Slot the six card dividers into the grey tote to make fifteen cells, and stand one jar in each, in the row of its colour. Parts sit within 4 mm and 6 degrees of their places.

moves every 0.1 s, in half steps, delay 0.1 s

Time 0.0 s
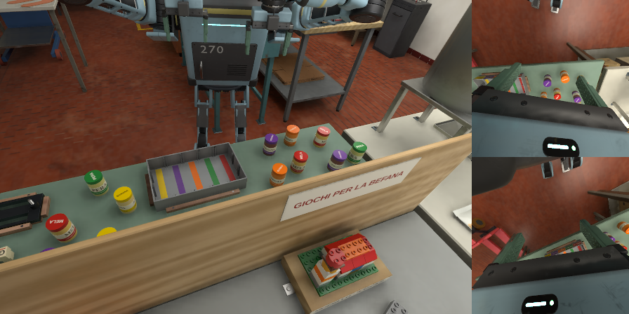C546 R462589469500600500600500507110e388548458 L529589454501600500600499506110e602551466

hold
B501499501
B504495503
B508491506
B512486509
B516481512
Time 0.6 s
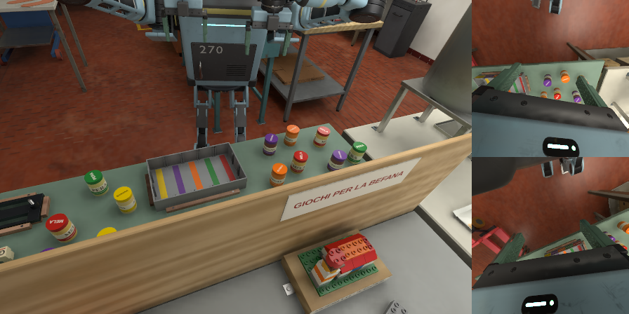C546 R461589467500600500600500508110e386548453 L528589452501600500600499508110e600551465

B520477515
B523474518
B525471520
B528468521
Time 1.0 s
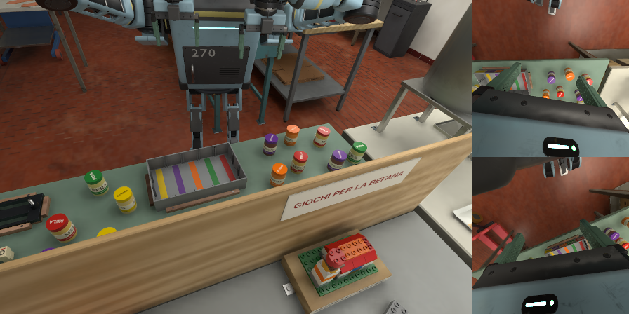C546 R455589456500600500599500513110e380548437 L522589444501600500599499512110e593551460

B530466523
B531465524
B532464525
B533463525
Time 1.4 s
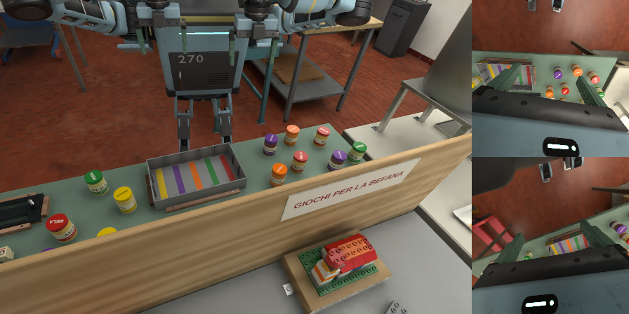C546 R447589439500600500598500520110e374548415 L515589432501600500598499519110e584551453

B532463524
B532464524
B530465524
B529467522
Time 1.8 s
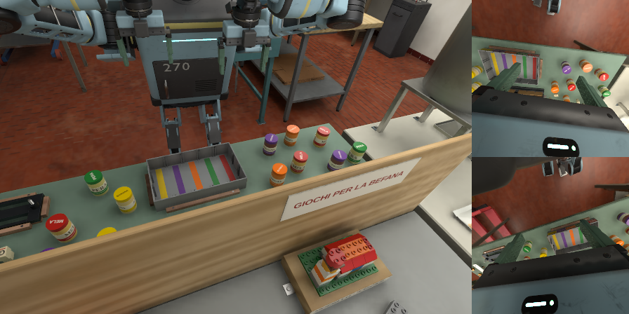C546 R439589421500600500596500527110e368548392 L508589419501600500596499526110e576551445

B526470520
B524473518
B521476516
B517480514
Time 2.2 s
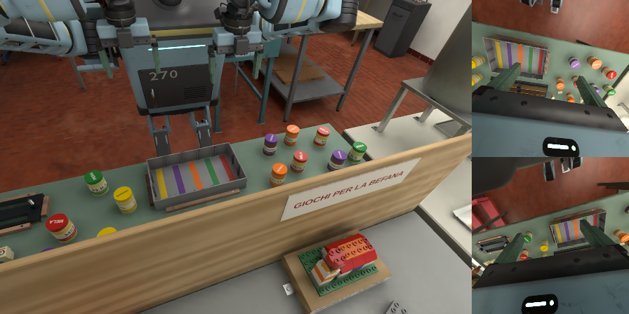C546 R434589406500600500595500532110e365548374 L503589408501600500595499532110e570551439

B513485511
B509489508
B506493504
hold
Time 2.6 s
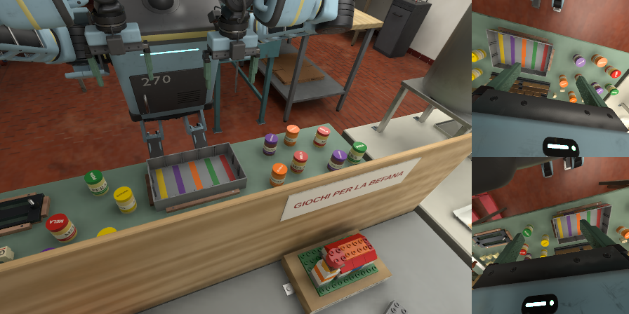C546 R432589398500600500594500535110e365548366 L501589403501600501594499535110e567551436

hold
hold
hold
hold
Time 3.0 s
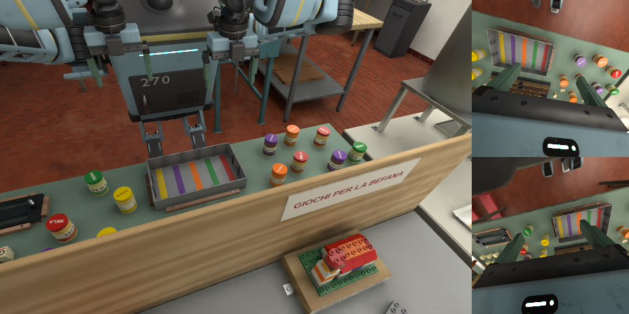C546 R433589399500600500594500535110e364548366 L501589403501600500594499535110e567551436

hold
hold
hold
L500506491500502500460
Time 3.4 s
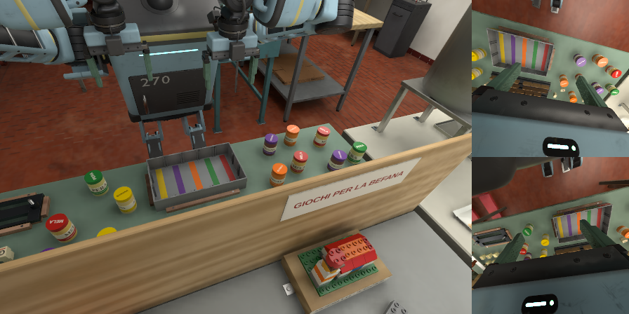C546 R432589398500600500594500535110e364548366 L501589403501600500594499535110e567551436

L498512478500504500460
L497522462500512500460
L498530447500522500460
L498534440500530500460
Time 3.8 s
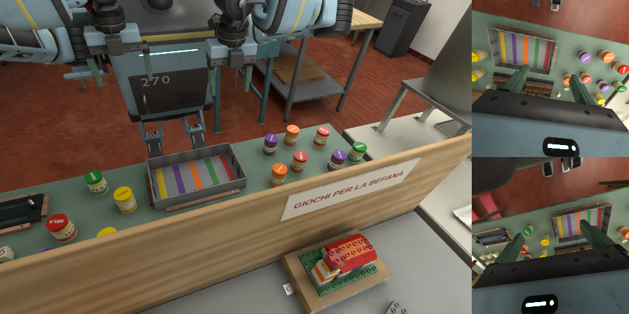C546 R432589398500600500594500535110e364548366 L500593395501600501597499526065e565555431

L496534439500534500460
L496534439497536501500
L496534439497538501500
L496534439500538500500
